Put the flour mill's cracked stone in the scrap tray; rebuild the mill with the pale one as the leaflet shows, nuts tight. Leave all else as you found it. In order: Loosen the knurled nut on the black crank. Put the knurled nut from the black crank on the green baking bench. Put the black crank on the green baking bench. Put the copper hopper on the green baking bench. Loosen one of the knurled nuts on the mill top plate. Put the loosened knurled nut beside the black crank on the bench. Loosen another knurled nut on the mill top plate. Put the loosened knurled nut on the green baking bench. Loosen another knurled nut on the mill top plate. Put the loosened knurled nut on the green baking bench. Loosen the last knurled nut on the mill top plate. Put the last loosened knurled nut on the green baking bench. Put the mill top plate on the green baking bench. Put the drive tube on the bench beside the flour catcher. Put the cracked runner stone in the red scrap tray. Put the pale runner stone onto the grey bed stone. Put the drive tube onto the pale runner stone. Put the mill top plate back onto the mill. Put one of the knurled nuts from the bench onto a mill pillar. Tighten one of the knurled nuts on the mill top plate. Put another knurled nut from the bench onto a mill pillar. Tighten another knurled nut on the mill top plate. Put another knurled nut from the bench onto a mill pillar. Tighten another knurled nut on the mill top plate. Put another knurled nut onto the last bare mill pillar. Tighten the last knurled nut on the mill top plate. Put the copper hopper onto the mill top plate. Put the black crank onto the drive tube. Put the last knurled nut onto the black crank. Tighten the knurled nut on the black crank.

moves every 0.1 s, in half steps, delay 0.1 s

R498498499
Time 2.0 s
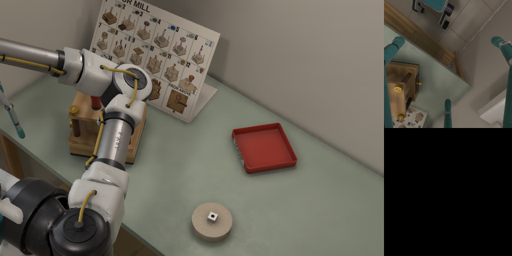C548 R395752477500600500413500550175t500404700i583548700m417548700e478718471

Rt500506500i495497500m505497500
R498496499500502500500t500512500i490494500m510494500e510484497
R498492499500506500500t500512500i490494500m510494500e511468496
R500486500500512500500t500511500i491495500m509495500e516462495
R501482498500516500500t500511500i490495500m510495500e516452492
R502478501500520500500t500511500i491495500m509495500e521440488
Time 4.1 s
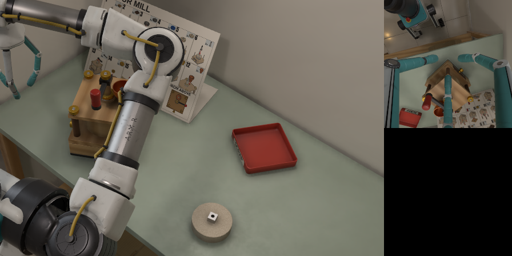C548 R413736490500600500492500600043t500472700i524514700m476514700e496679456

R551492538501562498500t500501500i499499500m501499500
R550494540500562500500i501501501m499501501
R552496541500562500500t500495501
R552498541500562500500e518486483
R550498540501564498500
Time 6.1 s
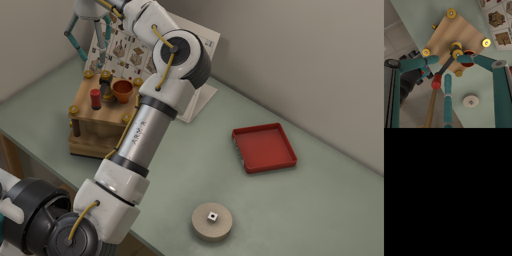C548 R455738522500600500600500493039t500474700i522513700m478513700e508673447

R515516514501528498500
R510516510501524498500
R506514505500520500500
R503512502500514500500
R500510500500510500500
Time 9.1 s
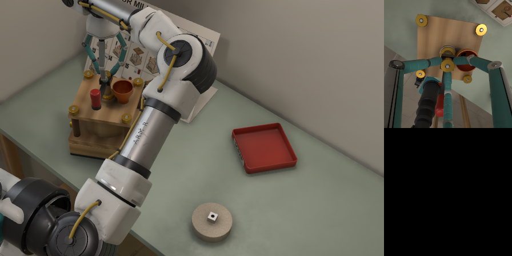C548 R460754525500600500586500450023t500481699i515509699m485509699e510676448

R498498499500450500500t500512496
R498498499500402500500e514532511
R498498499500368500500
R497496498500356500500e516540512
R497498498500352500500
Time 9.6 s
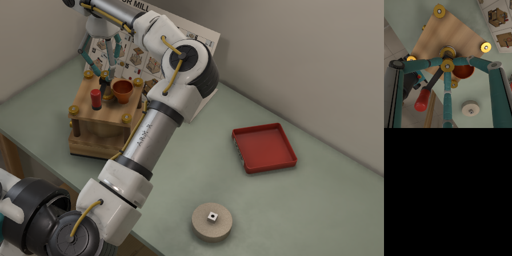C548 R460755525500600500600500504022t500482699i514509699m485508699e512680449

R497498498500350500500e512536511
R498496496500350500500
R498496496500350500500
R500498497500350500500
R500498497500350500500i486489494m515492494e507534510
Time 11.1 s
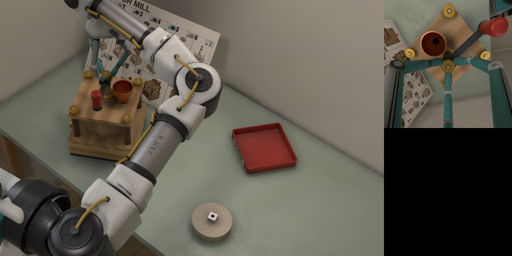C548 R460754525499600500403499474022t500483698i514510699m485509699e517700454

R498498499501350498500e498504503
R498496499500350500500e498494499
R498496499500350500500
R498496499500350500500e500512503
R498498499500352500500
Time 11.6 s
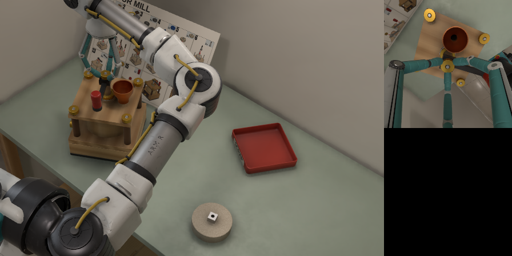C548 R460754525500600500481500402022t500482698i514509698m484508699e517700454

R498496499500360500500t500510497i488489495m517492494e498518506
R498496499500400500500
hold
hold
R498498499501496498500
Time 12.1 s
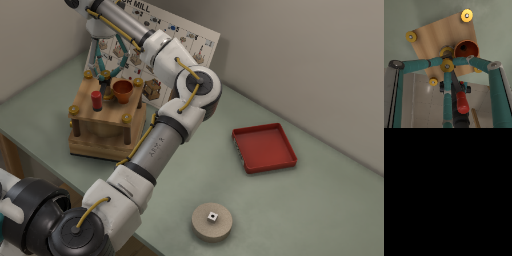C548 R460754525500600500555500416022t500481699i514508698m484508699e517703455

hold
hold
R498498499500498500500t500506499i494495498m509497498
R498498499500506500500t500501500i500500501m500500501
R498498499500548500500t500499500i501500500m499500500
R497498498500596500500t500499499i501501499m499501499e500488497
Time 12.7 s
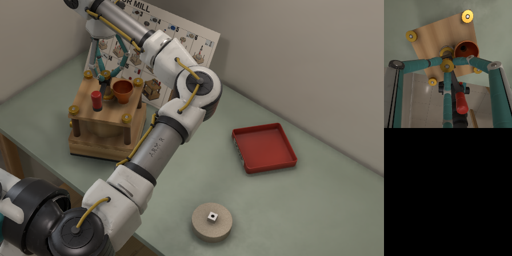C548 R460754525500600500555500417024t500481699i514509699m483508699e517703455

R496498499500630500500t500499499i501501499m499501499
R496496499500644500500t500499500i501501500e498472493
R496498499500648500500
R496498499500650500500t500501500
R497498498500650500500t500501500e496476495
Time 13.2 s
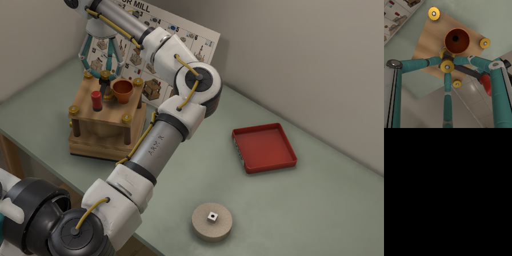C548 R460754525500600500470500404028t500478699i516510698m481510699e517699454

R498498499500650500500
R498498499500650500500e496470492
R497498498500650500500
R497498500500650500500e493466490
R496498499500648500500
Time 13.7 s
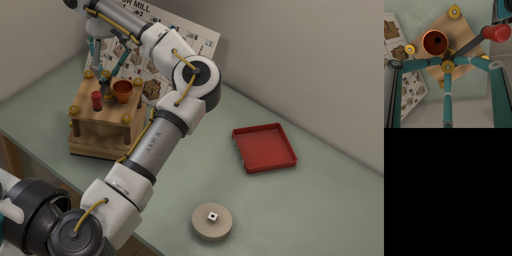C548 R460754525500600500401500485028t500479699i517510699m481510699e516693452

R497496500500648500500
R496498499500650500500e489468492
R498498499500650500500
R497498498500650500500e484458488
R498498499500650500500
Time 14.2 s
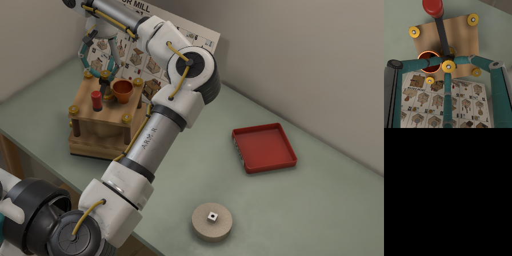C548 R460754525500600500444500583028t500479699i518510699m482510699e514685450

R498498499500650500500
R498498499500650500500i498500499e481462488
R498498499500648500500
R498496499500648500500i497500499e472456487
R497498498500640500500
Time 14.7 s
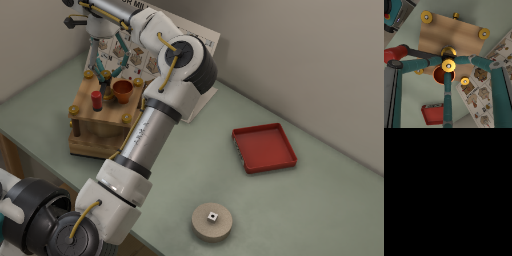C548 R460754525500600500550500587029t500479699i518510699m482510699e510676448

R498498499500600500500i497499499
hold
R498498499501518498500i497499499
R497498498
Ri497499500
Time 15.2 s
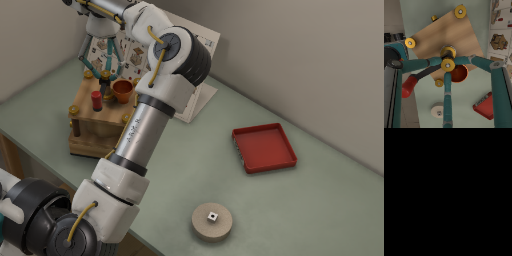C548 R460754525500600500593500538028t500479699i517510698m482510699e506671446

hold
R497498498500500500500t500503501i502501501m503499501
R497498498500502500500i503501501
R497498498500476500500t500504501m503499501
R497498500500428500500t500503499i495497499m503498499e516524509
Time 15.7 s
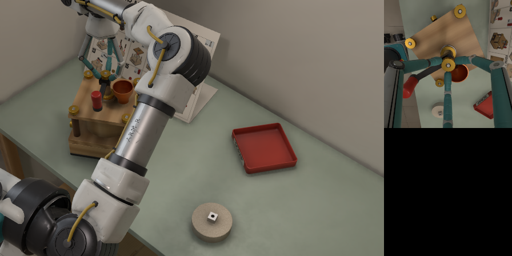C548 R460754525500600500593500537027t500481700i519511699m484509699e506670446

R499500502500384500500t500507497i489493497m509495497
R499498502500360500500t500506497i490494497m508496497e526544515
R498498499500352500500t500507497i492493497m509496496
R497498498500350500500t500509497i490492496m511496496e523544512
R497498498500350500500t500510497i489491495m512495495
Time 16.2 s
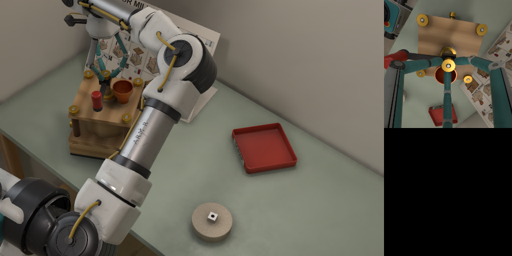C548 R460754525500600500540500592023t500483699i516511699m485507699e511677448

R497496498500350500500t500510497i487489495m514493495e516540512
R497496498500350500500i486489494m515492494
R497498498500350500500t500510497
R497498498500352500500i487488495m516492494e508540516
R497496498500352497500
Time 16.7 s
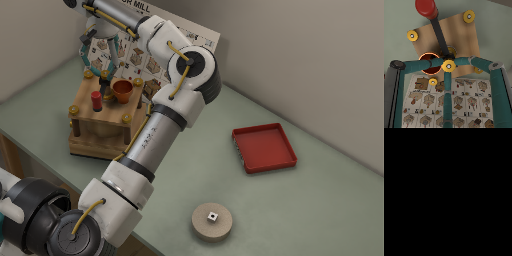C548 R460754525499600500435499576022t500484698i515511699m485508699e515686450

R495496496501350498500e505530514
R495498496501350498500
R498496496500350500500
R498498496498350499500e503532510
R498496496498350499500
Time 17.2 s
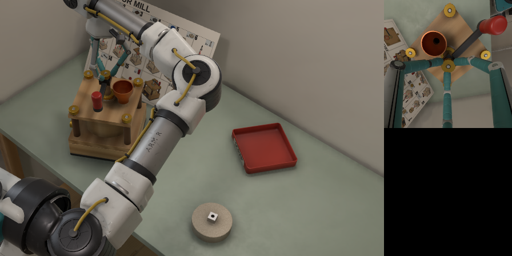C548 R460754525499600500403500474022t500483698i515510699m484507699e516694453

R498496496501350498500i489488495m517494494
R498498496501350498500e501528508
R500498497500350500500
R500496497500350500500e498524509
R500496497500350500500
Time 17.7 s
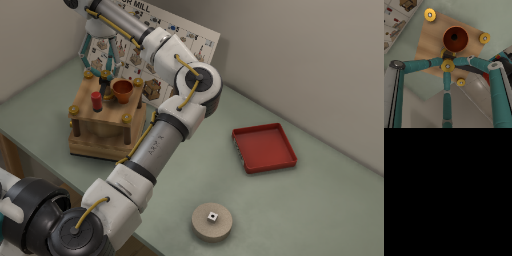C548 R460754525500600500481500402022t500482699i515509699m484507699e517700454

R500496497501378498500e498518506
R500498497501426498500
R500498497501468498500
hold
hold
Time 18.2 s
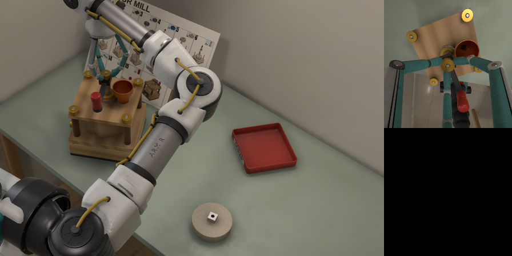C548 R460754525500600500555500416022t500482699i515509699m485507698e517704455

hold
R498496499500500500500t499509497i492492496m512496496
R498498499500506500500t500503499i497497499m504499499
R498498499498548499500t500499500i501500500m499500500e497486498
R498498499498596499500t500499500i501501500m499501500e496454489
R498496499500632500500t500499500i501501500m498501500
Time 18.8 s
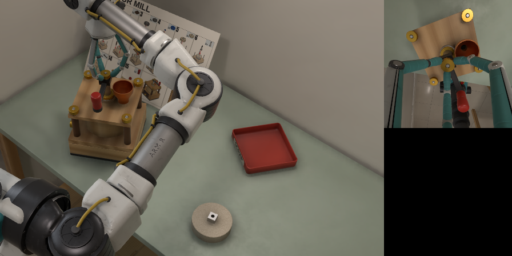C548 R460754525500600500550500413024t500480699i516509699m484507699e517703455

R498496499500646500500t500498500i502502500e497456488
R498498499500650500500t500498500m498501500
R497498500500650500500e493466492
R496498499500650500500
R498498499500650500500i501501500m499501500e493464490
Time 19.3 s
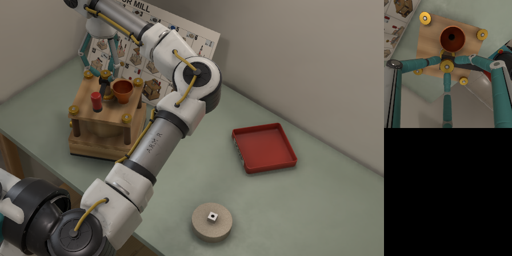C548 R460754525500600500450500414031t500477699i519511699m481509699e516694453

R497498498500650500500
R498498499500648500500t500499500i501501500m499502500
R496496499500648500500
R496498499500650500500i501500500
R496496499500650500500
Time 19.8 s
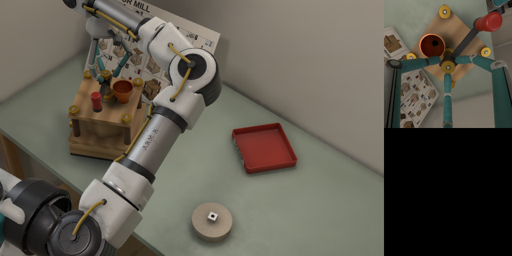C548 R460754525500600500400500507034t500477699i520512699m480511699e515687450

R498498499500650500500i501500501m500501501e485468494
R497498500500650500500
R498498499500650500500e480460490
R496498499500648500500e476458489
R498498499500648500500
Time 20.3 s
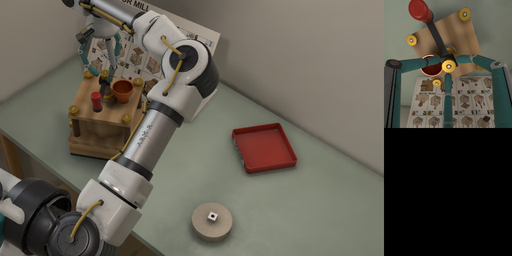C548 R460754525500600500464500593035t500476699i521512700m479512700e511679449

R497498498500650500500e472458487
R498498499500650500500
R497498500500650500500e465456486
R497498500500642500500t500502501i497498500m503498500
R498498499500600500500t500504501i495497500m505497500
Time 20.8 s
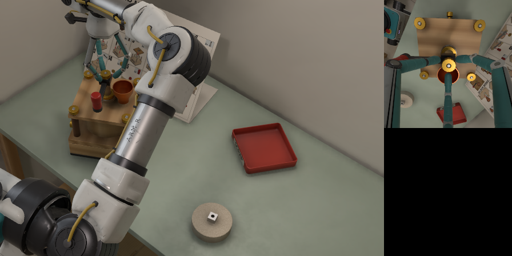C548 R460754525500600500568500573035t500476699i521512700m479512700e505670446

R497498498501546498500t500505500i495497500m505497500
R498498499500470500500t500502499i497499499m502498499e509510502
R498498499500408500500t500505498i492497497m506496497
R498498499500368500500t500509497i487493495m511494496e536546515
R498498499500354500500t500507498i490492496m509496497e536548515
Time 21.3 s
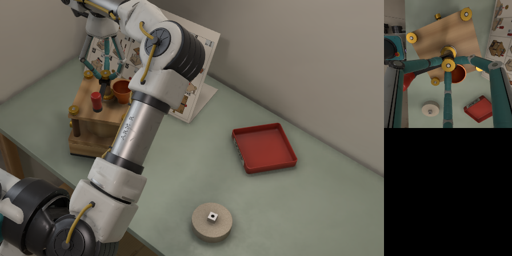C548 R460754525500600500581500558025t500481699i517511700m485508699e504668445

R497496498500352500500t500508498i489491496m510496497
R497496498500352500500t500509497i488490495m512495496e530550517
R497498498500350500500t500510497i486488494m514493495e526548515
R497498498500350500500t500511496i484487493m516492494
R497496498500350500500e518546516
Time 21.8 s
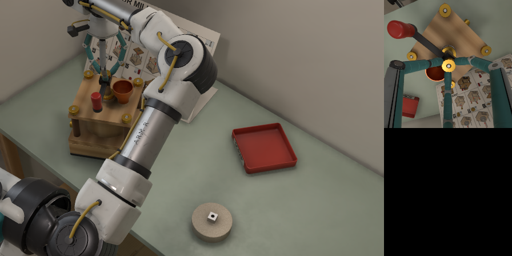C548 R460754525500600500485500599022t500483698i516511699m486508699e511678448

R497496498500350500500t500510497e516540512
R497496498500350500500
R495496496500350500500e510538513
R496498495500352500500
R498496496501352498500i486487494m517493494e508536513
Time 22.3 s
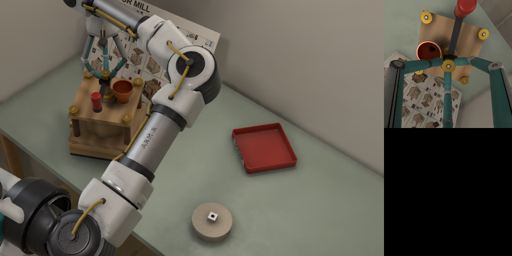C548 R460754525499600500404499529022t500483698i515511699m485508699e515686450

R498496496501350498500
R498496496501350498500e504532511
R498496496498350499500m519494494
R500496497498350499500i488487495e500528510
R500496497498350499500
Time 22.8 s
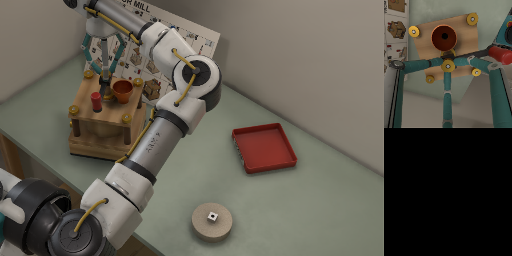C548 R460754525500600500432500427022t500483698i514510699m485508699e516694453

R500496497501350498500
R501498496501352498500e500528510
R501498498500360500500
R501496498500400500500
Rt500512496i486489494m516494494
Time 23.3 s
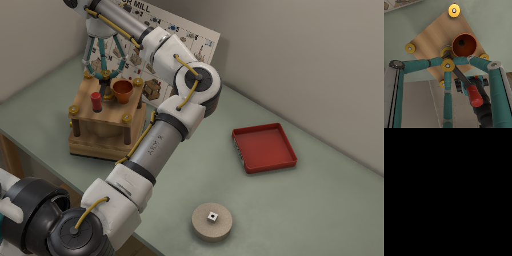C548 R460754525500600500535500406022t500482699i516509699m486508699e517700455

R501498498501482498500
hold
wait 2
R498498499500500500500
hold
hold
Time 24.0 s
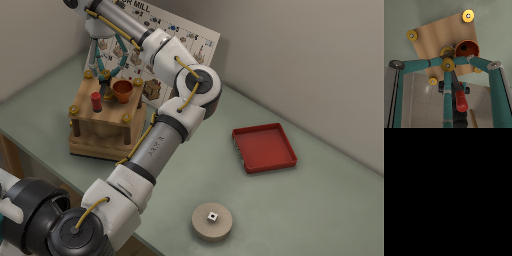C548 R460754525500600500556500417022t500482698i516509699m486508699e517701455

hold
Rt500508498i491493497m510496497
R500496500500508500500t500501500i498499500m502499500
R500496500500550500500t500499500i501500500m499500500
R500498500500598500500t500499500i501501500m499501500
R498498499498632499500t500498499i502501499m499501499e495478496
R497498498498646499500t500498500i503502500m499500500
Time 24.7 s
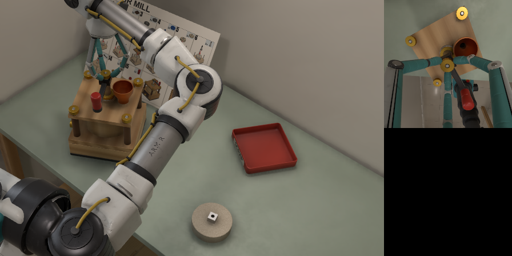C548 R460754525499600500535500406026t500479699i517509699m484509699e517701455

R496498499500648500500t500497500m498500499e495468494
R496498499500650500500t500499500
R497498500500650500500t500501500
R498498499500650500500t500501500i502501500m498501500e493470492
R497498500500650500500
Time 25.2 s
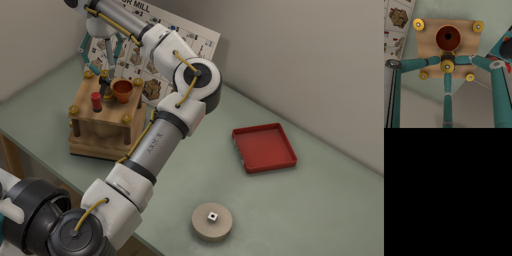C548 R460754525500600500432500427031t500477699i519511699m481510698e516695453

R498498499500650500500t500499500m499501501
R497498498500650500500t500498501m499501501e492472494
R497498498500648500500e489464492
R496498499500648500500
R496498499500648500500e486462489
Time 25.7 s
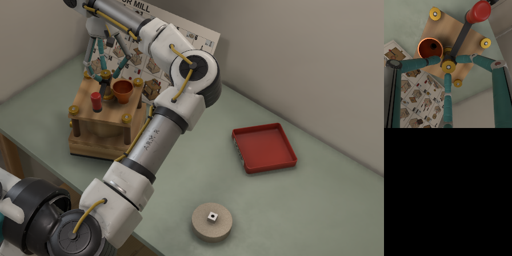C548 R460754525500600500404500530035t500476700i521512699m479512699e515688451

R497498500500650500500
R498498499500650500500e483462490
R497496498500650500500
R498496499500650500500e478460489
R497498500500650500500
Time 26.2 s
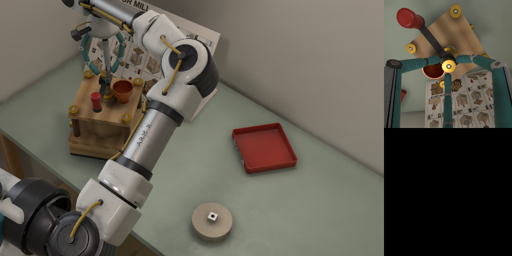C548 R460754525500600500485500599035t500476700i521512699m479512699e511679448

R498498499500650500500e471458488
R496498499500648500500
R496498499500640500500t500503500i498499500m502499500e465458486
R498498499500600500500t500505500i496498500m504498500
R498498499501548498500t500505500i496498500m504498500
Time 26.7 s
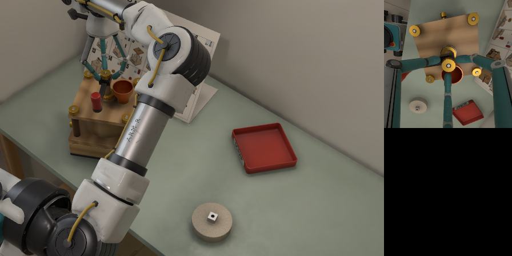C548 R460754525500600499582500558034t500477700i521512699m480512699e505670446

R498498499501470498500t500505500i496498500m504498500
R498496499500408500500t500502499i498499499m502499499e526530509
R498496499500368500500t500506498i493496498m506497498
R498498499500356500500t500506498i492494497m507496498e534548515
R497498498500352500500t500508497i491492496m508496497
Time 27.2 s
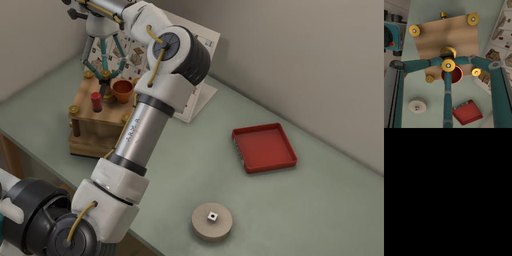C548 R460753525500600500567500574025t500482699i517511699m484509699e507671446

R497498498500350500500t500509497i490490496m510496497e524544515
R497496498500350500500t500509497i488489495m512495496
R496496499500350500500t500510497i486487494m514493495
R496496499500350500500t500511496i485486493m515492494e516544515
R497496498500350500500
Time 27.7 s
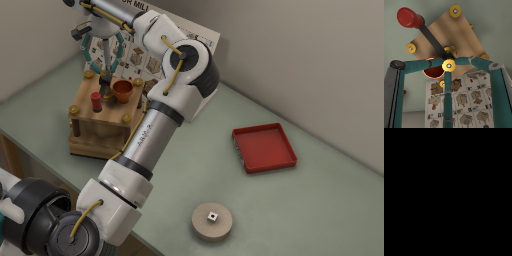C548 R460753525500600500463500593023t500483698i516511699m485508699e513681449

R495496496500350500500t500511497m516494495e510538513
R495494496500350500500i486485494
R496494495498352499500e506536512
R496494495500352497500
R496494495501350498500e504532511
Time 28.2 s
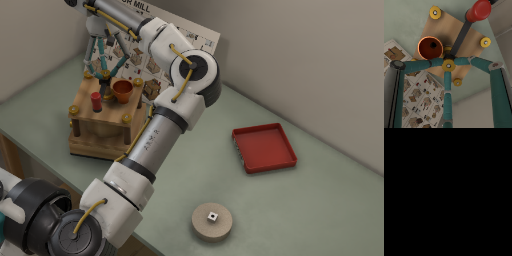C548 R460753525499600500400499507022t500483699i515511699m485508699e515690451

R498496496500350500500
R498494496500350500500i488486494m518494494e503530510
R500494497500350500500
R498494496501350498500e497524510
R501494496501350498500i486489494m516493494
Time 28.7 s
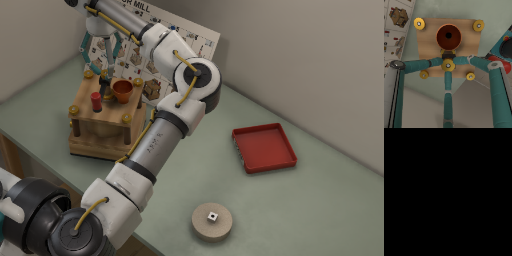C548 R460753525499600500450500413022t500482699i516508699m486509699e516696453

R501494496501350498500
R500494497501360498500e498524509
R501494498500400500500t500513496i485491494m514492494
hold
Ri484492494m513491495
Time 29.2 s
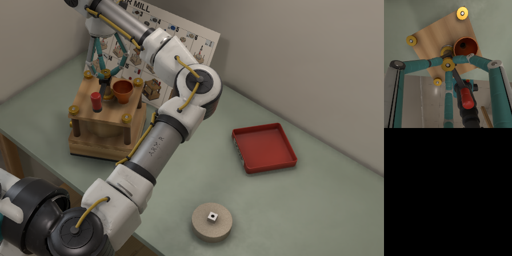C548 R460753525499600500549501413022t500482699i517507699m487509698e517702455

hold
R498498499500500497500
hold
hold
R500478497500504500500i485492494m513490494
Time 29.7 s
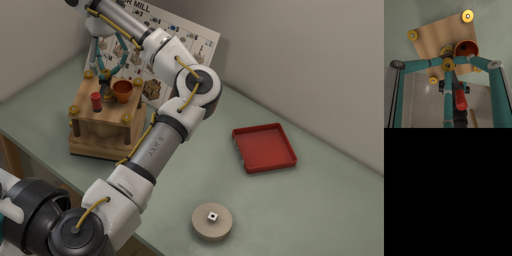C548 R460753525500600500556500417022t500482699i516508699m486509698e516702455

R502456497500506500500e494472495
R513424492500510500500e493434482
R530408483501512498500
R564410468500514500500t500508498i490494497m508494497e532442454
R600432453500516500500e563468440
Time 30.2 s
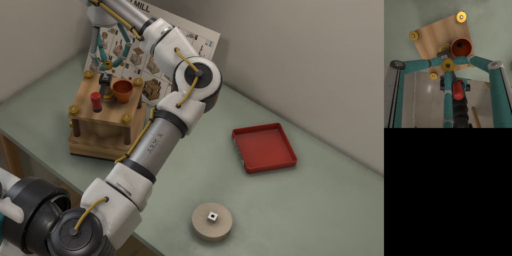C548 R463742524500600500552500415022t500482699i516508699m486508698e516693452

R630464443500518500500e587492428
R642492437500518500500t500509497e596508419
R644512435498518499500e595522414
R644524435498518499500e591532408
R642526437498518499500e583536410
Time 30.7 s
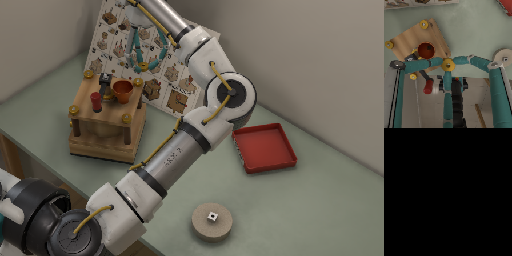C548 R489735512500600501541501409023t500482699i516509699m485508698e534691436

R642528434498518499500e578536409
R641534436498518499500e568536406
R638544439498518499500
R628564443498518499500
R612588447500518500500i489494496m508492497
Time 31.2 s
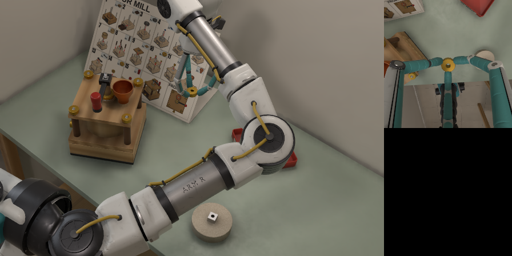C548 R521743498500600500528500404023t500482699i516509699m485508698e550698416

R586616459500518500500e539564432
R562636471500518497500e530566443
R533650482500518497500e522568461
R513656492500518497500e514568478
R502658497500518500500e510570483
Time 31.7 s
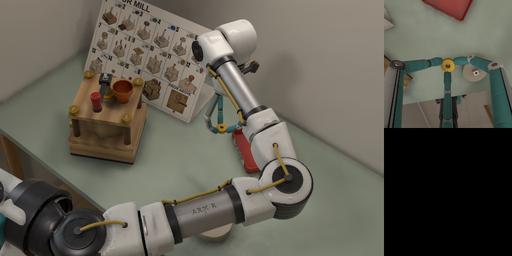C548 R540768490500600500515500401023t500482699i516509699m485508699e558712402

R498654499500518500500i491493496m510494496e507576488
R497646498500516500500t500510497i489492496m512493495
R496630499501514498500t500511497i487491495m513491495
R496608499501512498500t500508498i490494497m509493497
R496588499503510500500
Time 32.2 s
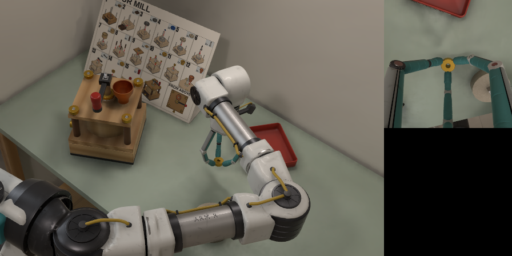C548 R540802490500600499502499400022t500482699i516509699m485508698e559727400

R498564499503508500500
R498546499
R498524499
R496508499500502500500
hold
